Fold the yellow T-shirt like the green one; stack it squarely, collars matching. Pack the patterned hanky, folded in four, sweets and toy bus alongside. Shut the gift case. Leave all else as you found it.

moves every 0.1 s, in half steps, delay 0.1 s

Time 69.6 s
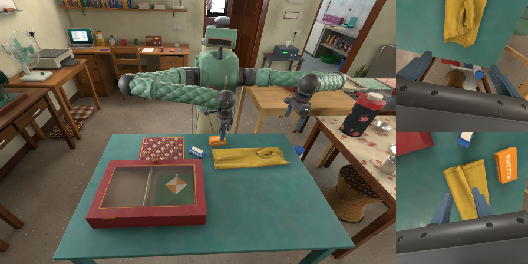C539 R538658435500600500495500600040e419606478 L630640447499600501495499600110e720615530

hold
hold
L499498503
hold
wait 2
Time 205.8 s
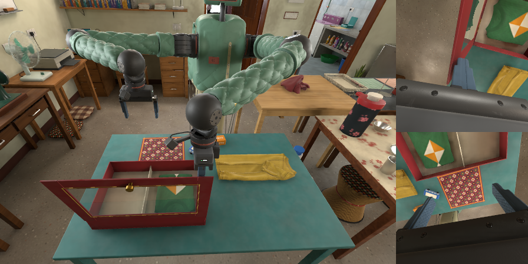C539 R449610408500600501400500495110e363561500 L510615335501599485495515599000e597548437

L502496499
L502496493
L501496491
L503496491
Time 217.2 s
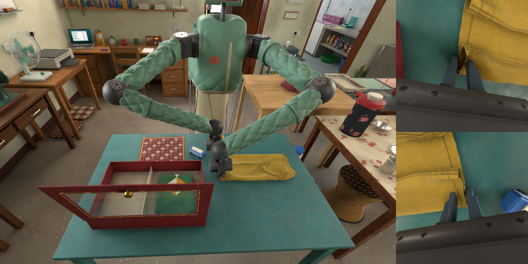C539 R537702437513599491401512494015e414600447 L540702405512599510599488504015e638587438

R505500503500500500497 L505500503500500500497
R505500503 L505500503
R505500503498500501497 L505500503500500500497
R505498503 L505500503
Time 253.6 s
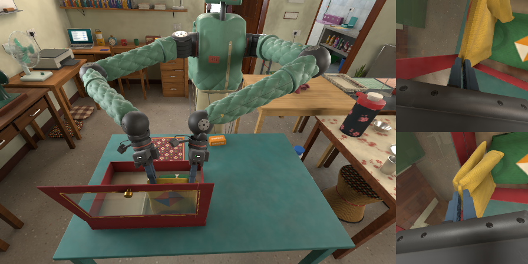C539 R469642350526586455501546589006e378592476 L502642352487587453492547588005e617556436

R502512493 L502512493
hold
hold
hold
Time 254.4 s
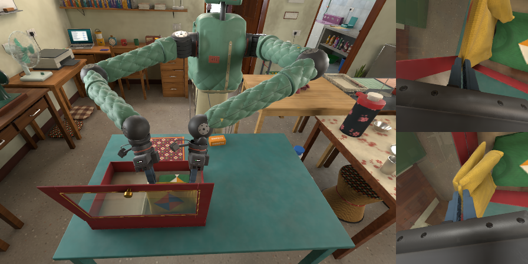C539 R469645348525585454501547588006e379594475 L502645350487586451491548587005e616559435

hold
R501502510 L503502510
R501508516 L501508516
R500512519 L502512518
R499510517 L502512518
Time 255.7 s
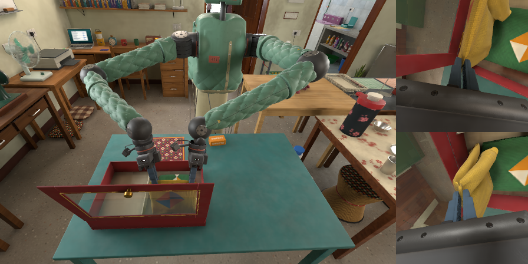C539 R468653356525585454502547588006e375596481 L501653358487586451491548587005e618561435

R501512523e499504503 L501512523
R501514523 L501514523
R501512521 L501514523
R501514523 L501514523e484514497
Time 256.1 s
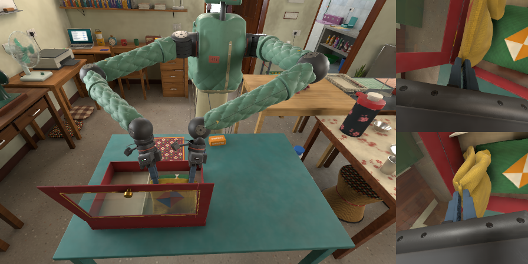C539 R468656361525585454502547588006e373597484 L501656363487587452492548587005e618562435

R501512523 L499514523
R501512523 L499512523
R501512523 L501512523
R502512520 L502510520
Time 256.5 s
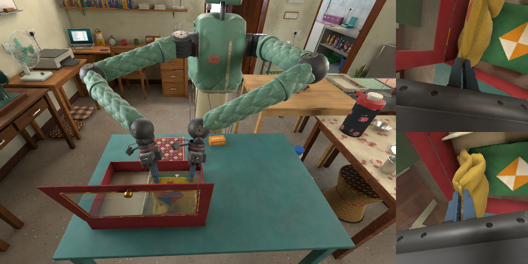C539 R467660365525585454502547588006e371598486 L501660367487587452492548587005e618563435

R502506514 L502506514
hold
hold
hold
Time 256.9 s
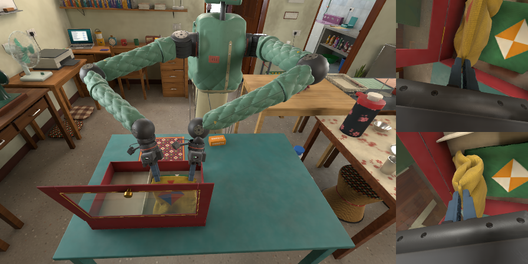C539 R467662367525585454502547588006e370598487 L501662369487587452492548588005e618563435

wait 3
R500504513498500501500 L502504512
R501512521 L501512521
R499516528 L500518527
R500514527 L500516527
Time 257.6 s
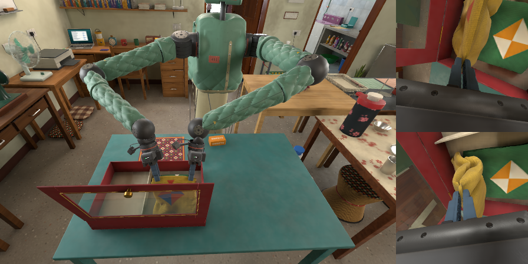C539 R467663369525585453502548588006e369598489 L500663371487587452492548588005e619564435

R500516527 L500516527
R502516525 L500516525
R502516525 L502518525e484518497
R500516525 L502518527
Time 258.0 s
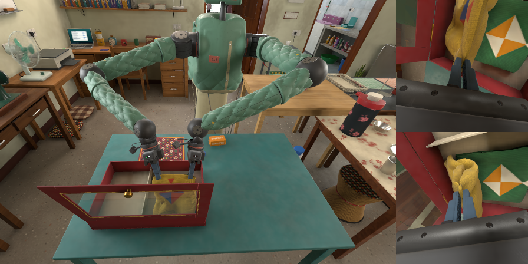C539 R467668375525585453502548588006e367600492 L500668376487586452492548587005e619567435

R499516528 L500516527
R500516527 L500516527
R502518527500498500500 L500518527
R502520525 L502518525
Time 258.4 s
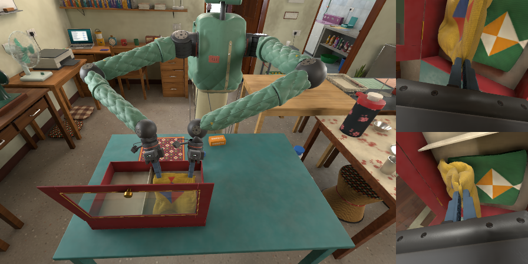C539 R466672380525585453502548588006e366600495 L500672382487587452492548587005e618569434

R500518525 L502518525
R500518527 L500518525
R500518527 L500520527
R500520527 L500520527e487518498
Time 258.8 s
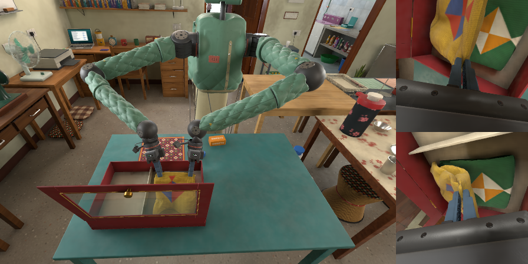C539 R466676384525585454501548588006e365601498 L500676386487587452492548587005e618571434

R502518525 L502520527
R502518525 L502520527
R502520527 L502520527
R502518525 L501516523
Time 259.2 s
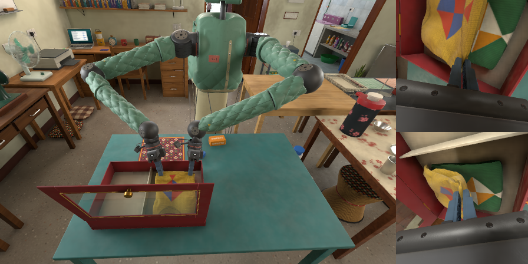C539 R466681390526585454501548588006e363603501 L499681392487587452492548587005e618574434

R501510516 L501510515
hold
hold
R501496502
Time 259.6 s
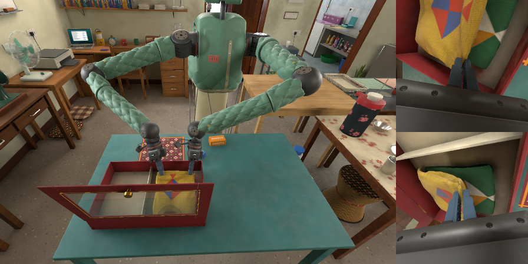C539 R466683392525585454501548588006e363603502 L499684394487587452492548588005e617576434

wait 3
R502500508e503516495 L503500510
R502504514 L503504516
R502506518 L502506520
R502504518 L502502518
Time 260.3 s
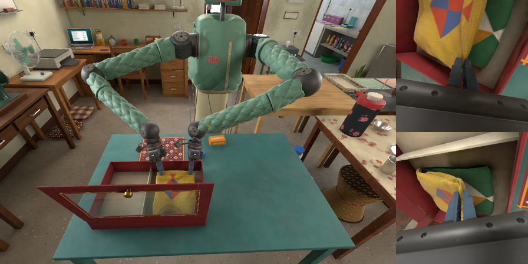C539 R466684394525585454501548588006e362604503 L499685396487587452492548587005e618577434

R502508520 L502508520499500498500
R504508518 L502508518
R502506514 L501506515
R502506512 L502506512
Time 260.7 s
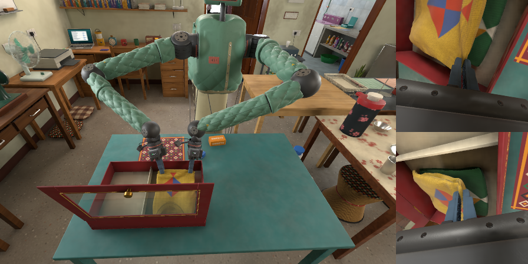C539 R466686397525585454501548588006e362605504 L499686399488587451492548587005e617578434

R502506512 L501506510
R502506512 L502506512
R502506512 L502506512
R501506510 L503506510
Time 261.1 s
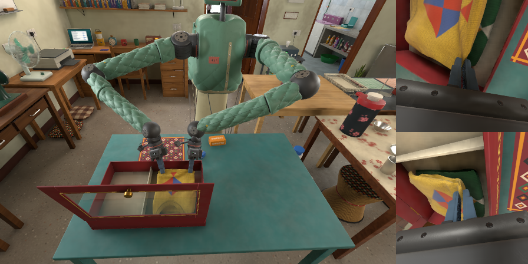C539 R466688399525585454501548588006e361605505 L499688401488587451492548587005e617580434

R501502508 L502502506
hold
hold
hold
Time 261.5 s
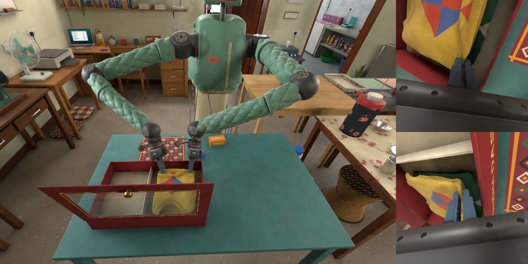C539 R466689400525585454501548588006e361606506 L499689402488587451492548587005e617581434

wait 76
R503500503504500501500 L503500503504500501500
R505504503509500501500 L503504503509500501500
R505504503511500503500 L503506503511500503500e500508500
R503504503511500501500 L503504503511500503500
hold
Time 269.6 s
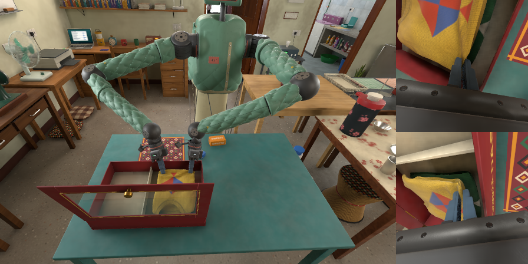C539 R466690400525587458501543590006e362606504 L499690402487589456492543590005e618581434

R503498503503500501500 L501496504
R503496503
hold
hold
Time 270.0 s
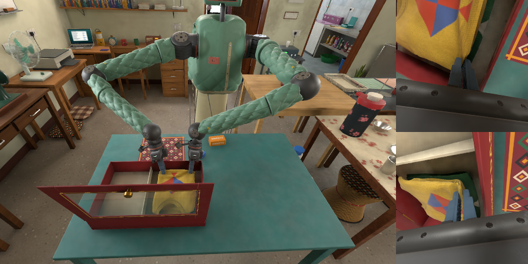C539 R466691400524589461501540592006e362606503 L499691402486590459492541591005e618581434

hold
L503498501500500500510
R501496502500500500504 L503498501500500500505
hold
R501496502500498500509 L501496504500500500503
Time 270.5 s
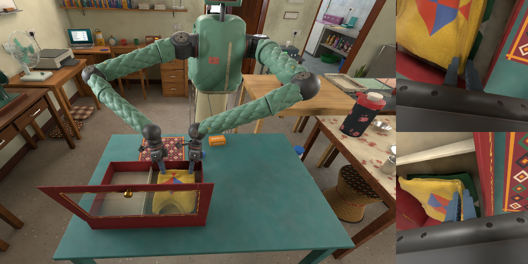C539 R466691400524589461501540592006e362606503 L499691402487590459492541591012e618581434

hold
R501496504
R501494504 L501494504
R500490506 L501492504
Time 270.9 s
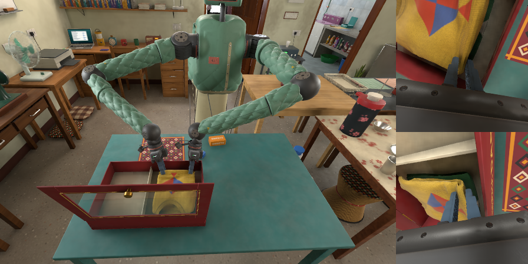C539 R466691400525589461500540592015e362606503 L499691402487590459492540591015e618581434

R502488506 L502490506
R502488508 L502488508
R502484508 L501482508
R501480510 L501480510
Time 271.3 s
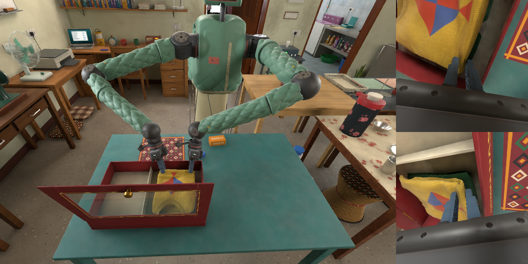C539 R466689401525589461500540592015e362605504 L499689403487590459492540591015e619580434

R502476512 L502478512
R502476512 L502478512
R501476510 L501476510
R501476510e499490498 L502476512e492488501
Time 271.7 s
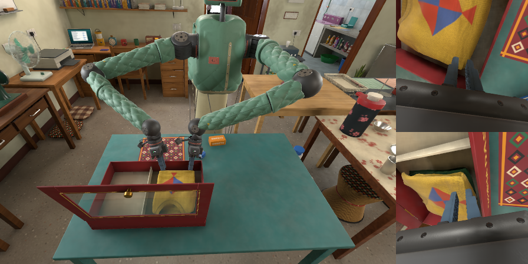C539 R466685403525589461500540592015e360603506 L499685405487590459492541591015e619577434

R502464514502500499500e496484501 L502464514
R502452518 L502452518502502499500
R501448521 L501446521
R501444521502500499500 L501446521502500499500
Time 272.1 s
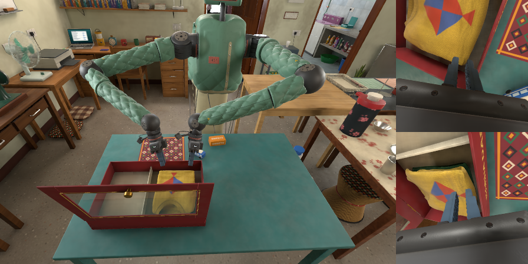C539 R466678406525589462500540592015e359599509 L499678408487590460493540591015e620571435

R502444520 L502446518
R502450518 L502450518502500499500
R502468512 L502466512e498486501
R502486506 L502486506e496498499
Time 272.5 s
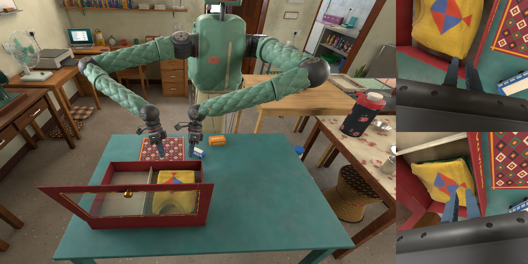C539 R465667409525589462500539592015e357596511 L499667411487591460493539592015e622565435

Le491504499
hold
L501496502
B498497500
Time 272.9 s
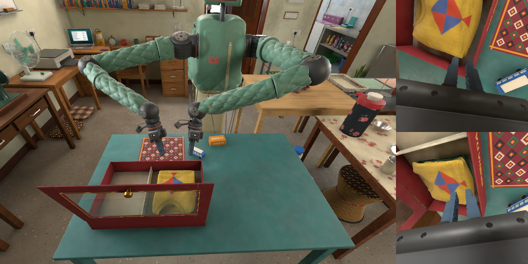C539 R465667410525589463500539592015e357596511 L499667411487591461493539592015e622565435

B495491500
B492485500
R497496505500500500500 B489479500
B485473500
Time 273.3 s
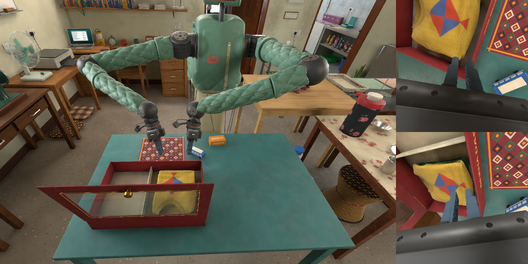C539 R461667412525589463500539592015e351596515 L495667413487591461493539592015e615565438

B482467500
B479462500
B477459500
B475456500
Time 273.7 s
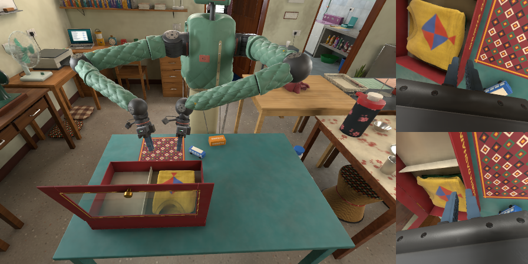C539 R448667418525589463500538592015e340596520 L482667420487591461493539592015e604565443

B473453500
B472450500
B472450500
B472450500
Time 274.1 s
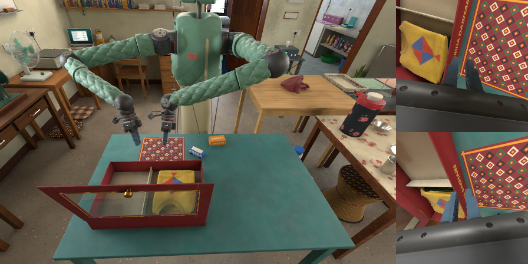C539 R426667429525589463500539592015e315596532 L459667431487591461493539592015e579565456

B472449500
B473451500
B475456500
B476458500
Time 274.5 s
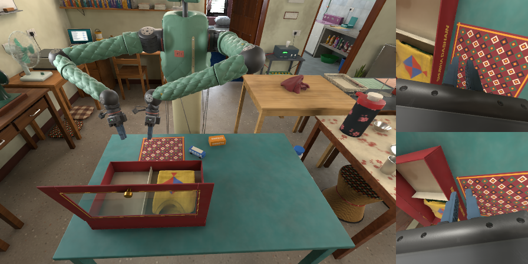C539 R407667438525589463500539592015e299596539 L441667440487591461493539592015e564565464

B479463500
B482467500
B484472500
B488478500
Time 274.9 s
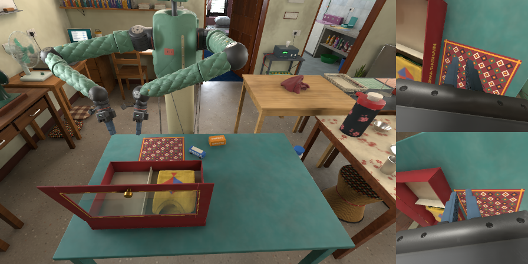C539 R391667446525589463500539592015e283596547 L425667448487591461493539592015e548565472

B491485500
B495491500
hold
hold
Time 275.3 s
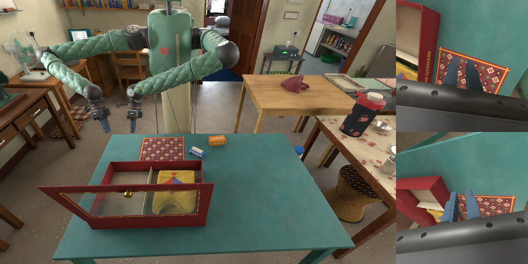C539 R384667450525589463500539592015e276596551 L417667451487591461493539592015e541565476

hold
hold
hold
R518508517503500503500 L526508517504500499500
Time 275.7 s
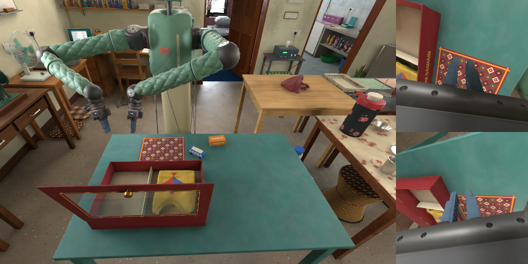C539 R384667450525589463500538592015e275596551 L417667451487591461493539592015e540565476

R541520529508500506503 L556520530510500497503
R555528533511498509500 L573528537511498496500
R550526530511498509504 L570526534511498496500e544512507
R547528535511500509500 L569528536511498496500e540510508
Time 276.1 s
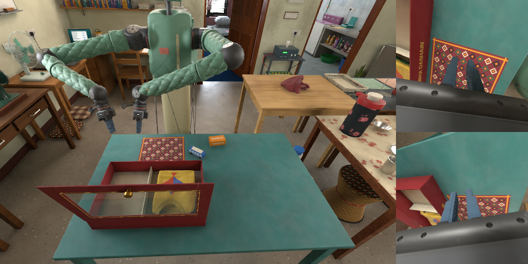C539 R391671455521592468498533594019e279600544 L428671457489593466493533594018e550567477

R545526536511500509500 L565526538511500494503
R545526536511500507500 L565526538511500494500
R547524533511500507503 L567526537513500496500
R551528534511498509500e537524446 L571528536513498496500
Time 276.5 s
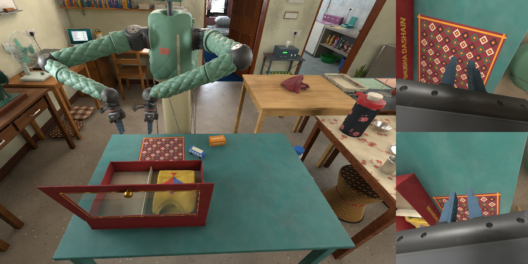C539 R399677461517595475496526596019e283604538 L439677463492596473493527596021e557568479

R551526534511498509500 L569526536511498496503
R549526534511500509500 L567526537511498496500e538512513
R547526535511500507503 L567528537513498496500
R547526535511498507500 L569526536513500494500
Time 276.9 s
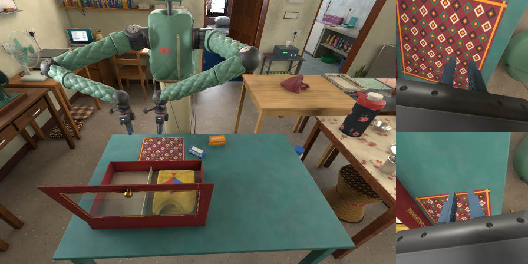C539 R409683467511598482494518598022e290609529 L453683471494598481493519598024e568570482

R547526535511498509500 L567526537511500494503
R547526535511500509500 L567526537511498496500e546514519
R547526535511500509503 L567526537511498496500e544514519
R547526533511500507500 L566526535511500496500e542514520
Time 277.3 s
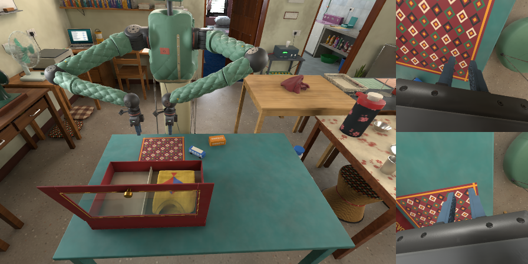C539 R419689475505599490493510599025e298615520 L467689478498599490492510599027e578572487

R544524532511500507500 L561524533511500496500e538514519
R530514520 L541514522e521510512
R511502509 L516504510
L501496504
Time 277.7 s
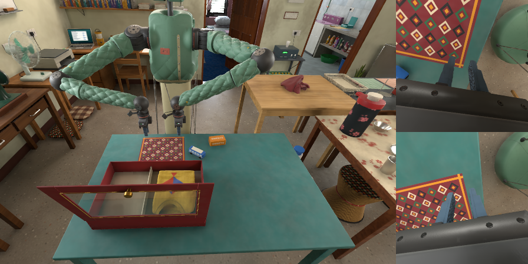C539 R427694480500600497493503600028e306620513 L479694484500600497492503600027e587574491

hold
hold
hold
R502510499 L502510499
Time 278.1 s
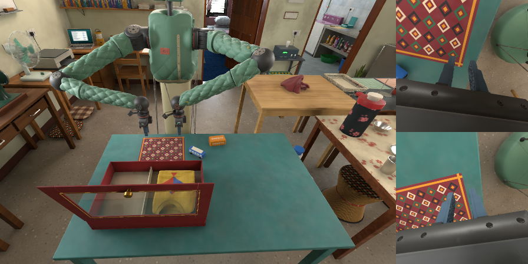C539 R427694481501600497493503600028e306620513 L479694485500600497492503600027e587574491

R502522499501498502500 L504522499
R502530499 L502530499501500497500
R504526499 L502526499
R503520501 L500520500
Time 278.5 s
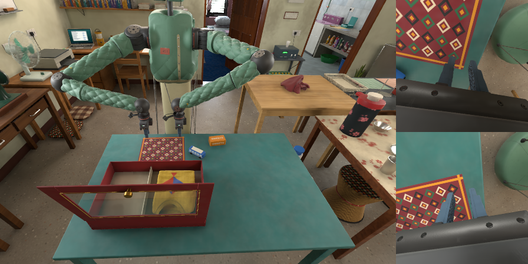C539 R427698480500600497492503600028e307622513 L479698484500600497492503600027e586577490

R501510502 L503510501
R501506502 L503506503
R501504502 L503506503
R503506501 L501506502
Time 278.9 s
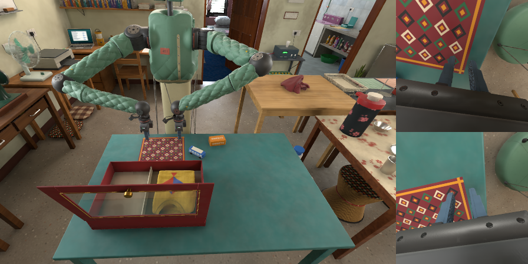C539 R427702480500600497492503600028e308624513 L479702484501600497492503600027e585579490

R503506501 L501506502
hold
hold
hold
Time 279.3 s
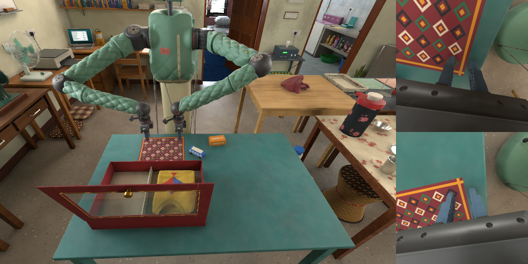C539 R427703480500600497492503600028e308624513 L479703484501600497492503600027e585580490

hold
R501500502 L503500501
R501500502498500501497 L503502501500500500497
hold
R502500499500500500494 L502502499500500500497
R501500496 L502502499
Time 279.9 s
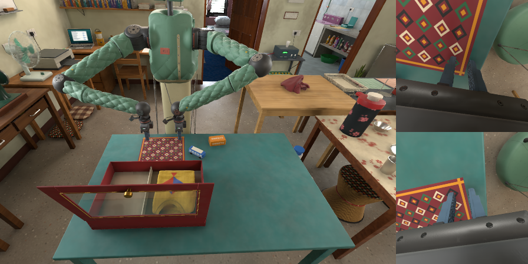C539 R427703480500600497492503600023e308624513 L479703484501600497492503600022e585580490

R501500496500500500496 L501502497500498500496
R501500497 L503502497
R501500497500500500497 L504502499500500500497
L503502497
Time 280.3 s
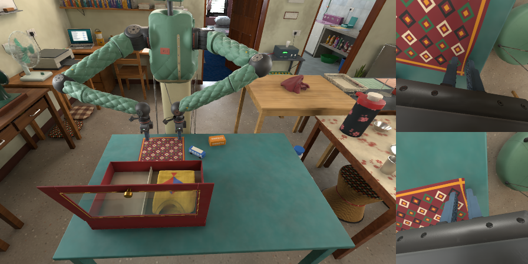C539 R427703479500600497492503600015e308624513 L479703483501600497492503600015e585580490

R501500497500500500497 L502502499500500500497
L501502497
R501500497501500502497 L502502499500500500497
L501502497
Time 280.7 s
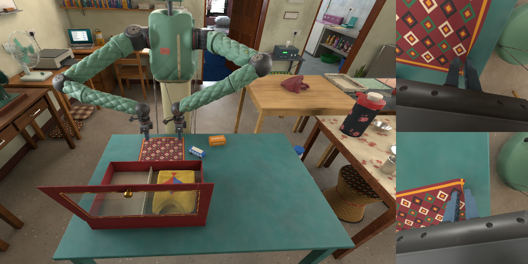C539 R427703478500600497492503600007e308624513 L479703482501600497492503600008e585580490

R502502499498500501497 L502502499500500500497
R501502497 L503502497
R501502497500500500506 L504502499500500500505
R503502497 L503502497
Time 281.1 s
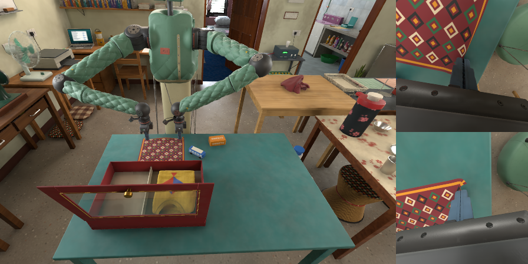C539 R427703478500600497492503600000e308624513 L479703482501600497492503600002e585580490

R503502497 Le492500496
L501502497500500500495
R501502497
hold
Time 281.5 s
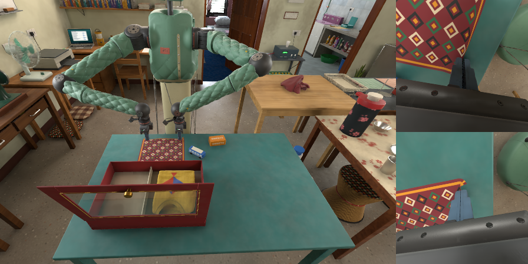C539 R428703477500600497492503600000e309624512 L479703481500600497492503600002e585579490

L503502501
R501502502500500500495
R501502504
hold
